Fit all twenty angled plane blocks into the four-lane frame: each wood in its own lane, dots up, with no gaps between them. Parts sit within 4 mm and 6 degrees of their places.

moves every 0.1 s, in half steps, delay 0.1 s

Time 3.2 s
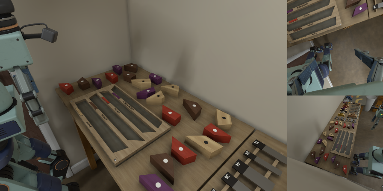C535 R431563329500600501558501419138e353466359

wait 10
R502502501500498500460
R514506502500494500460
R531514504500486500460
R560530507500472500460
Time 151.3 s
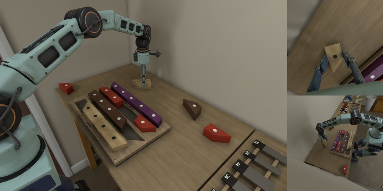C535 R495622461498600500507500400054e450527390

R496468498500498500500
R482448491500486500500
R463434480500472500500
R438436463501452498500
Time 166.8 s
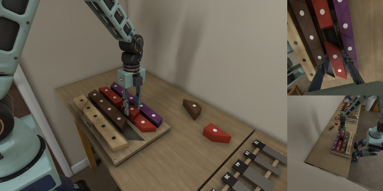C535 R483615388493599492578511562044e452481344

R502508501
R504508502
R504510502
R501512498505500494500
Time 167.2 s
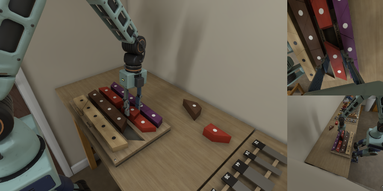C535 R483617389491599490577513562044e454483346

R498512495510500489500
R498510495510500489500
R498510495506500492500
hold
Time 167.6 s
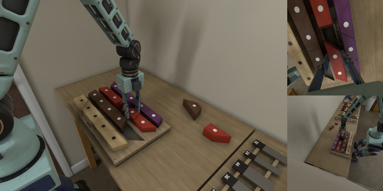C535 R483619388498600496578504562044e452482345

R498502499
hold
hold
R500500500
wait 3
R500500500500500500510
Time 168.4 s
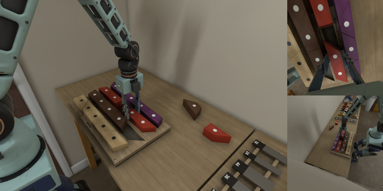C535 R483620387499600497578502563044e451481345

R500500500500500500505
hold
hold
R500496500
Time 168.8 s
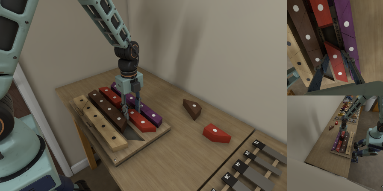C535 R483620387499600497578502563049e451481345

R500484500
R502472501
R510464503500502500500
R528466507500506500517
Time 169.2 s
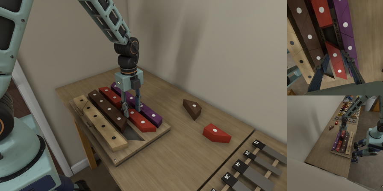C535 R483615388499600497578502562049e450480343

R557480510500510500500
R584496514500514500500
R604502519500516500500
R618500523500520500500
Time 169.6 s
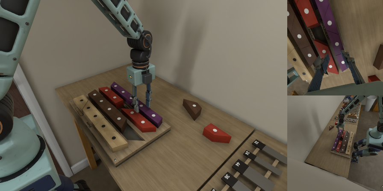C535 R494612390499600497582502557049e453481343

R622500523501520498500
R622500523503520499500
R624500524503522499500
R622502523501520498500
